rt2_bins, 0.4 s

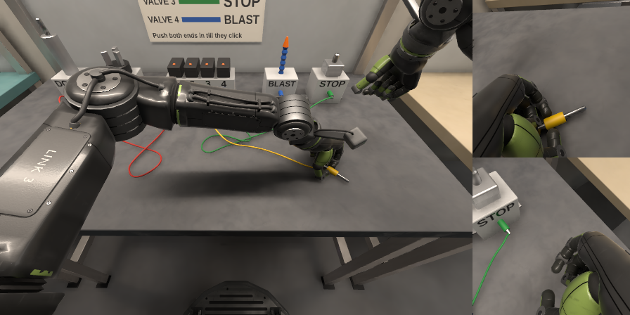R 525 -299 130, 14 44 -88, 45 -83 -34, 12, tips 17 27 107, 18 67 108, 7 43 74, -10 40 66, -22 39 59. L 391 -232 -5, -26 -23 -94, -68 73 0, 7, tips 18 -31 106, 18 -63 107, 7 -43 74, -10 -40 66, -21 -39 59. Base. Head 0 49. Camera 100 -2 391, 65 0 -76, 0 -100 0

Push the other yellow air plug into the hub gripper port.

0 128 128 128 128 128 128 221 128 128 128 128 128 128 128 128 128 128 128 128 128 128 128 128 128 128 128 128 128 255 128 122 126 129 135 125 128 128 125 129 128 125 128 127 126 128 128 128 128 128
